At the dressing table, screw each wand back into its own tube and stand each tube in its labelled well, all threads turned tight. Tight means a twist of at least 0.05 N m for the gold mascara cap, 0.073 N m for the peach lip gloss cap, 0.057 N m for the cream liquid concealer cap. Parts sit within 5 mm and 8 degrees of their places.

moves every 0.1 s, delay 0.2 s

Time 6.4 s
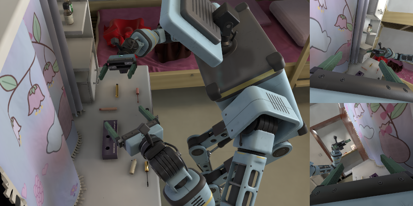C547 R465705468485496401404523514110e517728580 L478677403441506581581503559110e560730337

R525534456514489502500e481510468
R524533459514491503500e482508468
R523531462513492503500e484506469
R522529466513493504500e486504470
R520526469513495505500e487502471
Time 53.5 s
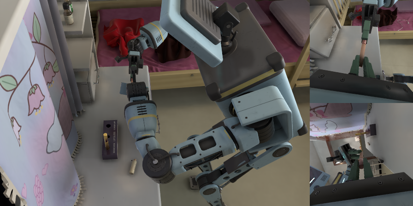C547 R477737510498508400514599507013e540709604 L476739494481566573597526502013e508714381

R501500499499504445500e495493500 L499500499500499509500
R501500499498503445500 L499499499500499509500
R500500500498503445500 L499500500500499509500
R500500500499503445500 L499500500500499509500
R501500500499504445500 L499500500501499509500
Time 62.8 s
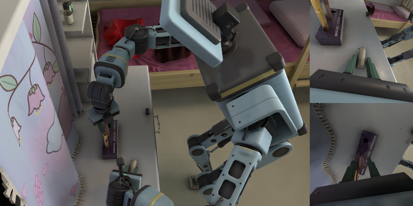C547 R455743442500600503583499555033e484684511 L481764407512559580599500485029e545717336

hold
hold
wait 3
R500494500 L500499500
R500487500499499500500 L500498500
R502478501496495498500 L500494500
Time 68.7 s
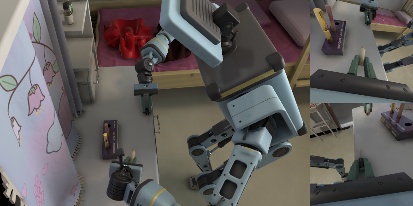C547 R494763482506554416400500492017e529721594 L480754412509557581599500489017e545715335

hold
R500495500 L500496501
R500488500500500501500 L499492504499501500500
R497474498500501505500 L497484507499501501500
R494462495500503509500 L495476512499501502500
R489453491500505513500 L493466516498501502500e486485503
R485447487500507515500 L491460519499502502500
R482444485500508512500e481489494 L490456520500502503500
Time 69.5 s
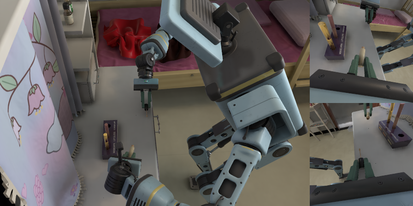C547 R491747480496555416401487497017e527716596 L478744417509559580599502487017e541711336

R480444484500509506500e474491487 L491455521501502503500
R480446482500509499500e467493479 L491457520502502503500
R481451480500509493500e462493472 L492462518503501503500
R484463478501507491500 L494470514503501502500
R488476477501505492500 L496478510502501501500
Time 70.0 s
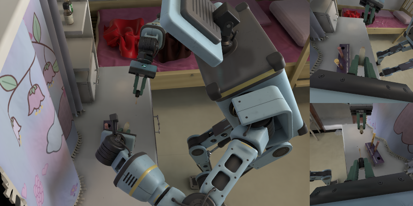C547 R482720472479554418403479511017e512711586 L474722427509558581598507484017e531703341

R492488481501503495500 L497485507502501501500
R496496486500501497500 L498490505
R498500492 L499495503
R499501496
R500500499 L499500500
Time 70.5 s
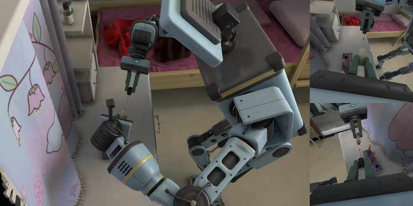C547 R478710462481557420402490517017e501710575 L472712431509556582598510483017e527701343

hold
L500500500
hold
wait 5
R499501494500502500500
R498502488500504501500
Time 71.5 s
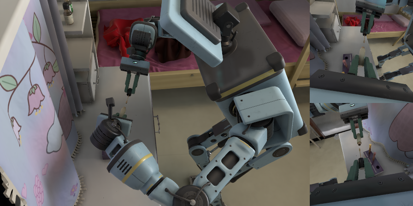C547 R478710461481557420402490517017e501710575 L471712432509556582598510483017e527701343

R498501487
R498501490500501500500
R498500493
R499500495
hold
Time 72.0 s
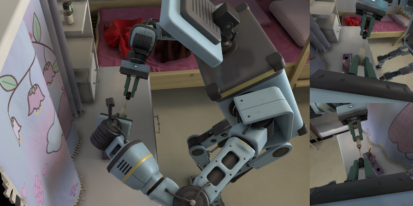C547 R477711456477557421403490520017e498712569 L471712432509556582598510483017e527701343

hold
hold
R499500494
R497500487
R496500484
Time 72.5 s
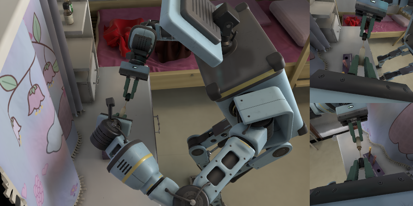C547 R476711454477557421403490520017e497712567 L472712432509556582598510483017e527701343

R497501485
R498501489
R498500493
hold
hold
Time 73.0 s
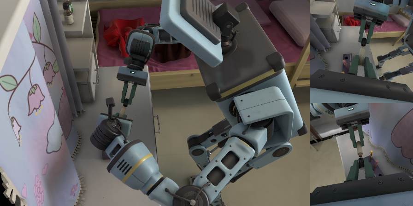C547 R475711447477557421403490520017e494713560 L471712432509556582598510483017e527701343

hold
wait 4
R499500497501498500500
R498500494501495500500
R498499494501496499500
R499500496
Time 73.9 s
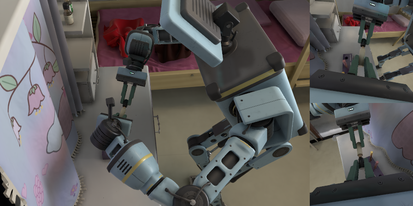C547 R474711446481558421402490516017e493712559 L471712432509556582598510483017e527701343

R500502498
R501503499
R502503499e500499502
R502503499
R503502499500501500500
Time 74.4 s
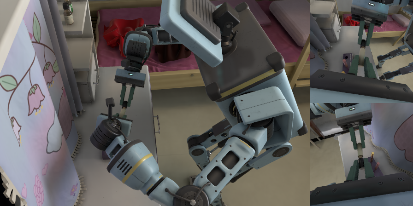C547 R474712445481558421402490516017e493712558 L471713431509556582598510483017e527701343

R503501499
R503499498500500500500
R502498498500500500500
R501498498
R501498499500500500500
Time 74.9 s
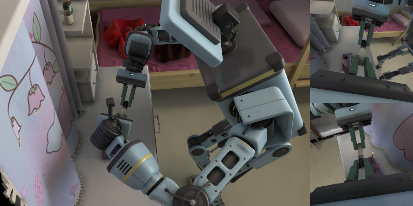C547 R475711445479558421402490518017e492712558 L472712431510556582598509482017e527701343

R500499499500501500500
R499500498
R499501497
R499501497500501500500
hold
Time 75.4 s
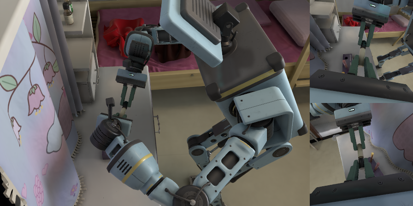C547 R474711444478558421402490519017e492712557 L471712431509556583598510483017e527701343

hold
R499500499
hold
R500500499500500500516
hold
hold
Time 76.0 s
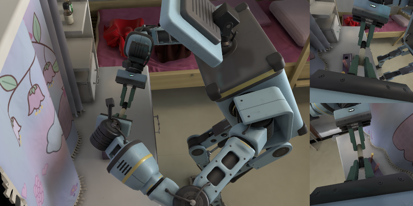C547 R474711444478558421402490520020e492712557 L471712431509556583598510483017e527701343

R499501500
R499501500500500502500
R500500500498499512500
R500500501495497523500
R500500500494494531500
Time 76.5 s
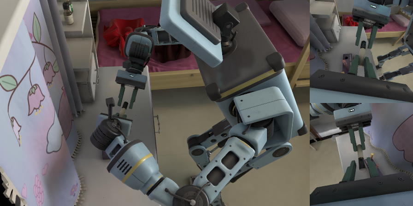C547 R474712443474555421403482519033e493713557 L471712432509556582598510483017e527701343

R500500500494492536500
R500500499494490539500e517515518
R500500499495487540500
R500500499497485541500e515508517
R500501499499483540500e512506513
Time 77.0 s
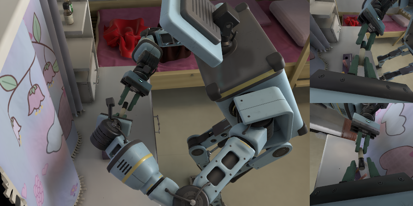C547 R474712443462522410433426510033e501721566 L471712432509556582598510483017e527701343

R500501499502483538500e503494510
R500500499503485536500
R500499499504490532500
R499499500505495526480e496488502
R500500500504498515500
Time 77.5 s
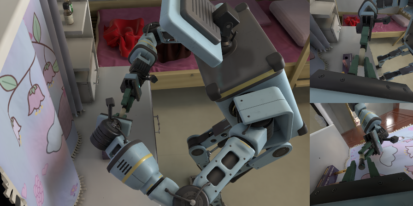C547 R474712443479504402496400497033e501715572 L471712432509556582598510483017e527701343

hold
hold
R500500499500500498500 L500500500500500501500
R500500500497501487494 L500500500501499505500
R500500500495502474500 L500500500502499509500
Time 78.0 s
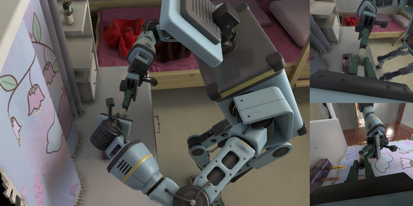C547 R474712443480504402508401494017e501715572 L471712432509556583598510483017e527701343

R500500499492502462500 L500499500502499513500
R500500499491503454500e506516496 L500500500503499516500
R500501499490503450500 L500500501503499517500
R500500499490503450500 L500500501503499516500
R500501499490503449500 L500500501503499517500
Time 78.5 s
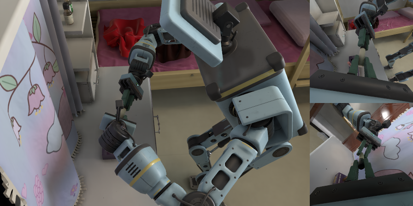C547 R474712443480504402440421509017e504722570 L472712431494552585593535485017e533704339

R500500499490503450500e510526489 L500500501503499517500
R500500499490503450500 L500500501503500517500
R500500499489503449500 L500500501504500517500e513506493
R500500498489503449500 L500500501503499517500
R500500498490503449500e511522484 L500500501503499517500
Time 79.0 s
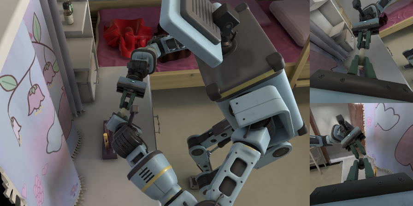C547 R474712443480504402404517521017e510736565 L472712431476541588575566490017e541708335

R500500499490503450500 L500500501504499517500
R500501498489503450500 L500501501504499517500
R499500498489503450500e512519482 L499500501503499516500
R499500498490503449500 L499500501503499516500
R499500499490503449500 L499500501504499517500
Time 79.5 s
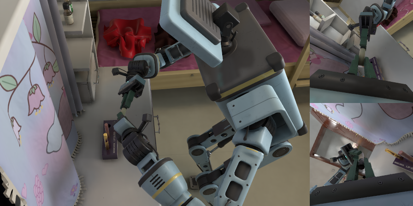C547 R474712443480504402460591512017e517747556 L472712431464527589550586495017e548713333

R500501498490503449500 L500500501504499517500
R500500498490503450500e511514480 L500500501503499517500
R499501498490503450500 L500500502503500517500
R499501499490503449500 L499500502503500517500
R499501498490503449500 L500500502503500517500
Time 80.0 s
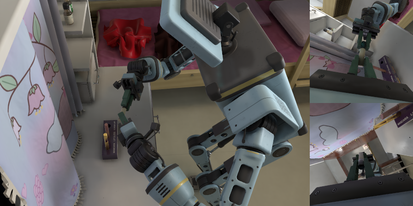C547 R474712443480504402553585493017e523755546 L472712431457508590520598501017e554723335

R499501498490503450500 L500500501503499517500
R499501498491502451500e508507479 L500500501503499517500
R499501499492502456500 L499500500503500515500
R499501499493502462500 L500500501503500513500
R500500499494501470500 L500499500502500510500
